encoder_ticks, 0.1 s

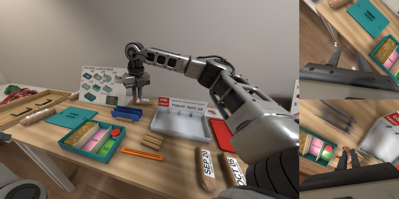R joints 104 42 -88 84 -84 100 49, 508 -232 1055, 6 -1 -100, -10 -99 0, 13. L joints 59 -18 35 92 -22 -109 134, 587 266 1010, 52 -15 -84, -27 -96 0, 49. Torso joints 391. Base. Camera 116 -49 1290, 73 -47 -49, -54 -84 0
3227,2530,1045,3009,1095,3181,2601,13,2721,1848,2443,3093,1793,806,3574,49,391,0,0,2048

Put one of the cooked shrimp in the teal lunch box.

3201,2445,1034,2970,1079,3143,2592,12,2719,1848,2444,3093,1794,809,3574,49,393,0,0,2048
